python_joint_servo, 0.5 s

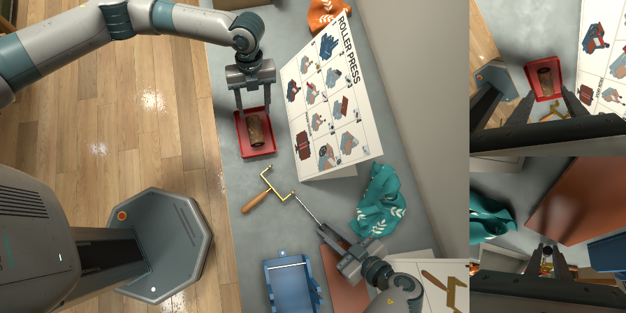R joints 58 40 -72 48 -60 79 -105, 663 -303 23, -12 70 -71, -99 -17 0, 24. L joints 65 29 -68 84 83 -85 117, 653 105 122, -8 -31 -95, 92 -38 4, 68. Torso joints 787. Base. Camera 458 -199 890, 9 26 -96, 87 -49 -5
right.servo_j([1.009, 0.692, -1.249, 0.837, -1.053, 1.374, -1.838])
right.gripper.move(0.024)
left.servo_j([1.131, 0.509, -1.190, 1.463, 1.442, -1.483, 2.035])
left.gripper.move(0.068)
torso.move(0.787)
base.move(0.000, 0.000, 0.000)

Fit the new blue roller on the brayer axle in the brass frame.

right.servo_j([1.008, 0.691, -1.249, 0.836, -1.053, 1.374, -1.839])
right.gripper.move(0.000)
left.servo_j([1.235, 0.605, -1.384, 1.601, 1.044, -1.519, 1.877])
left.gripper.move(0.075)
